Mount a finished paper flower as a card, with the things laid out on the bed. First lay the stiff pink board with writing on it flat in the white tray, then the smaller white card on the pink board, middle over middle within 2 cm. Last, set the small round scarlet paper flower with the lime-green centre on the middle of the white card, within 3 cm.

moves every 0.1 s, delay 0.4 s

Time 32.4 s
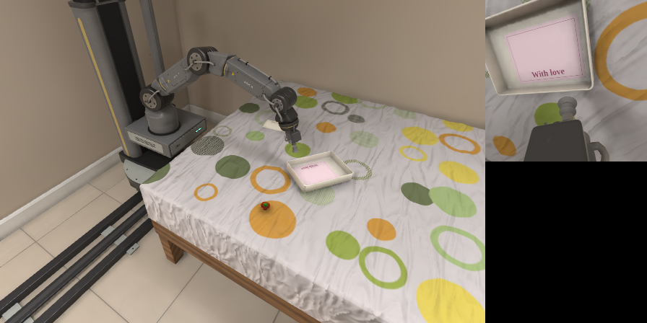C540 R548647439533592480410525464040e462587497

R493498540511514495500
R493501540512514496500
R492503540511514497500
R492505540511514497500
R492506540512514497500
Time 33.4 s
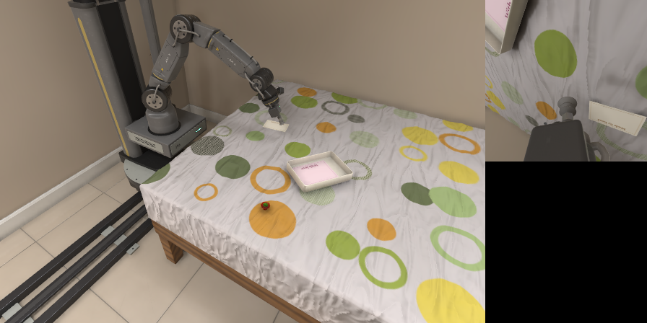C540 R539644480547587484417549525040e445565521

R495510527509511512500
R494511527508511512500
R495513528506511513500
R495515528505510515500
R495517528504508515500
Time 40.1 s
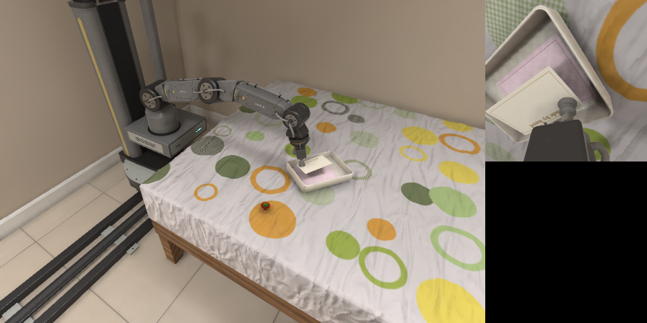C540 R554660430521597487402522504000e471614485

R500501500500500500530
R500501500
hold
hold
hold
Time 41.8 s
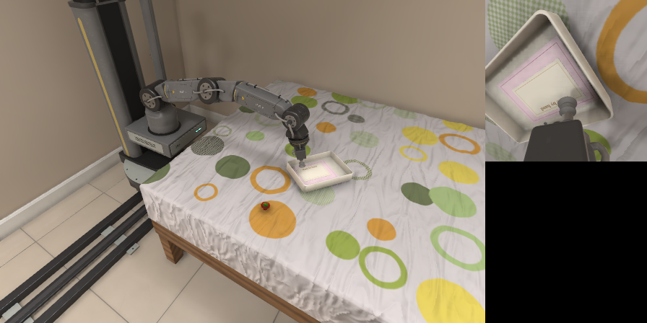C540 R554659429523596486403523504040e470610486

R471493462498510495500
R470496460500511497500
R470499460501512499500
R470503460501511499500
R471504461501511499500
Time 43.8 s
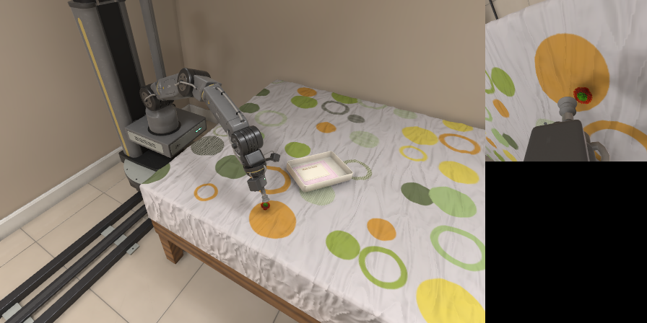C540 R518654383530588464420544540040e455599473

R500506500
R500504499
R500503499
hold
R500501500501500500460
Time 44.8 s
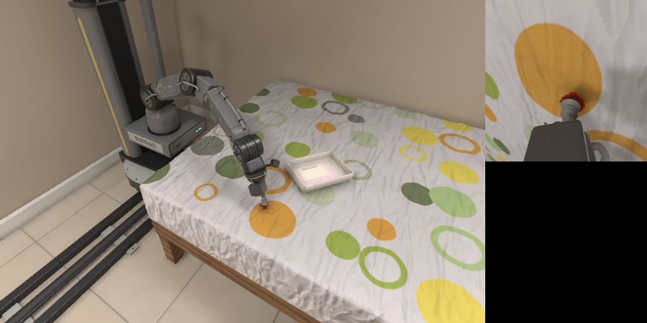C540 R518663386530588464420544541040e457599475

hold
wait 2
R500496499
R500490500499500499500
R503481503497500497500
R508474508495500495500
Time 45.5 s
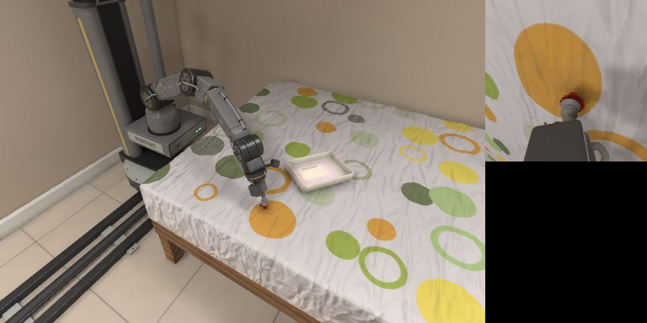C540 R518663386530589465420544541000e457599475

R517473518497499495500
R527477528501499496500
R532485533502499497500
R534492535503499497500
R535498536503499497500
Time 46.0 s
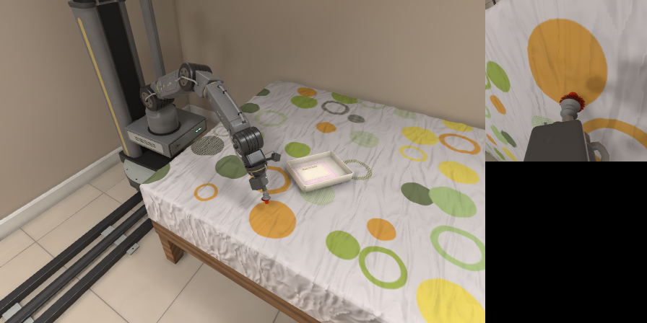C540 R519657387533587462421547539000e456594478

R535501536503498497500
R534503536503498497500
R534505536503499497500
R534507535503499497500
R532508533503499498500
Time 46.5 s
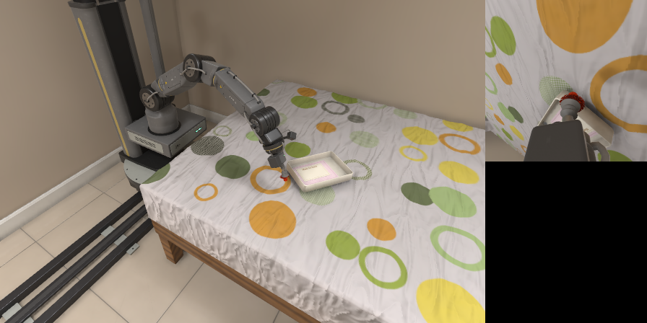C540 R537648406540585465424552539000e460591487

R526507527504499499500
R518505519504499501500
R510503510
hold
R500500500
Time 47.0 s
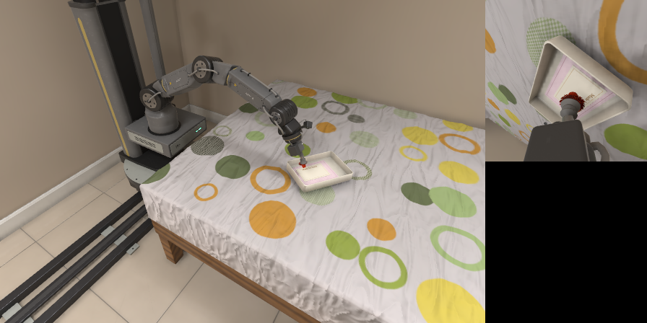C540 R556651425544585471425553541000e467595494

hold
R500501499500500500500
R503505498500501503500
R505511496500501506500
R505514496501501507500
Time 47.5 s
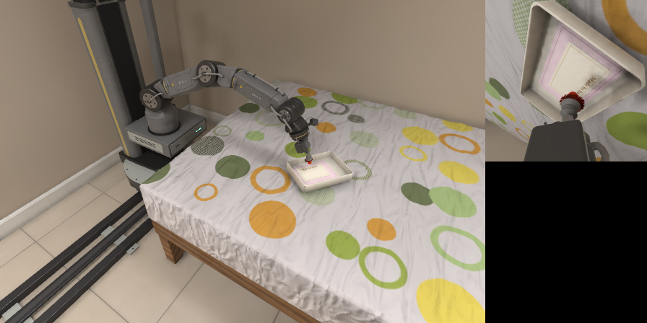C540 R561653431543587475424550542000e470599495

R503513498501501507500
R502512499500500505500
R501509500
R500506500
R501504500500500500530
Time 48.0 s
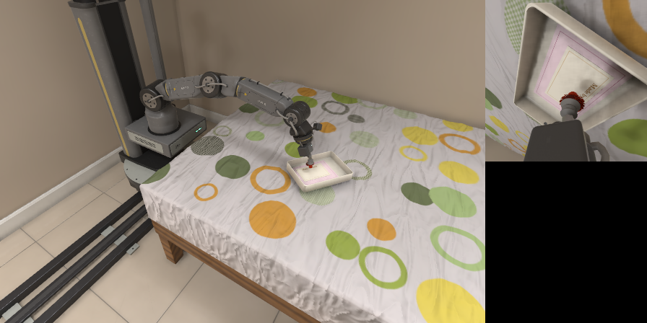C540 R563657430535590475421543544000e473609491

hold
hold
hold
hold
hold
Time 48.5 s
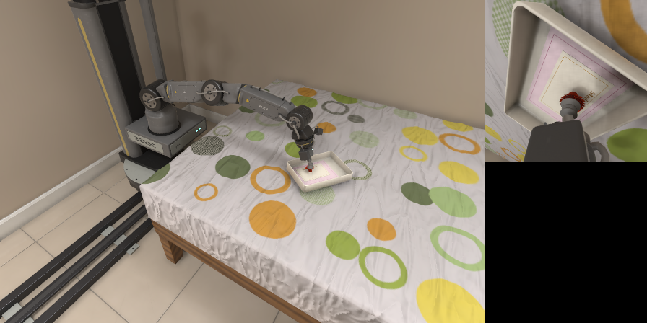C540 R563661429532592475419540544000e474616489

hold
hold
R500497500
R500492500
R500484500500500499500
R499475501500500498500
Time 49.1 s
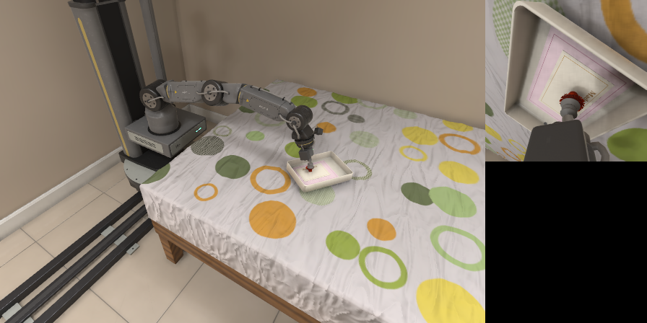C540 R563661429532592475419540544040e474616489

R495463503499500496500
R491456505499499494500
R484455509499499492500
R479461512499500493500
R480468512499500495500
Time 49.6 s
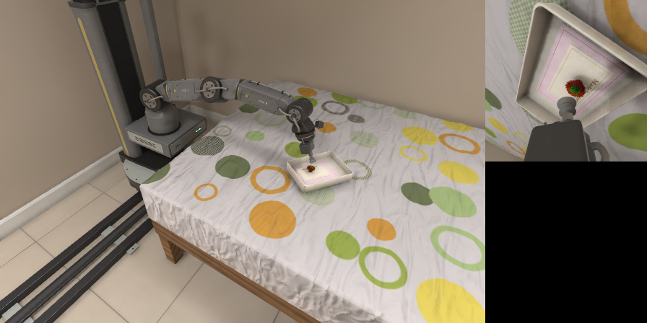C540 R563654430533591475420541544040e473613489

R485477509e486476516
R492487505500500499500
hold
hold
hold
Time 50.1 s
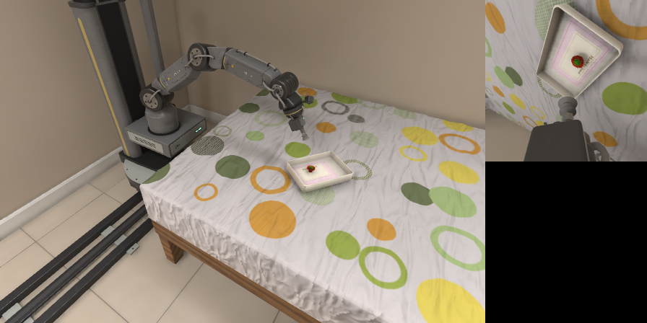C540 R553631435545585474426552542040e463585500

hold
hold
hold
hold
hold
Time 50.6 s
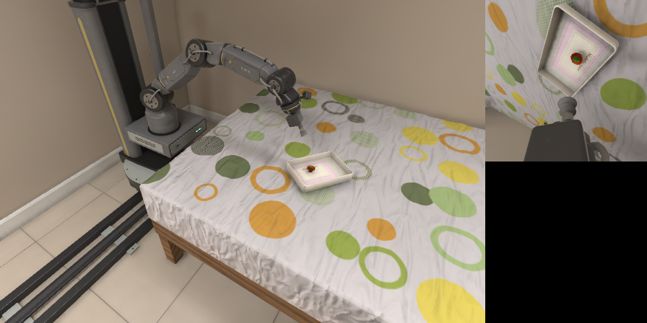C540 R552629436545585474426552542040e461582503

hold
hold
hold
hold
hold
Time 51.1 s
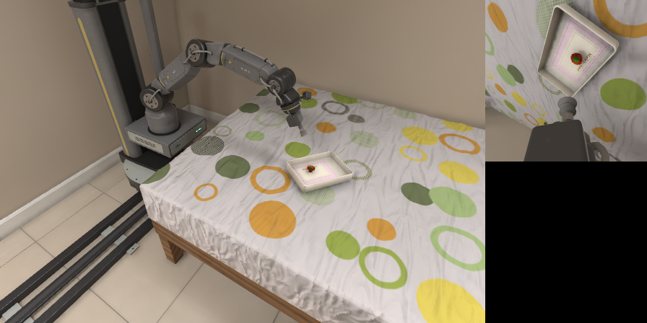C540 R552629436545585474426552542040e461582503

done
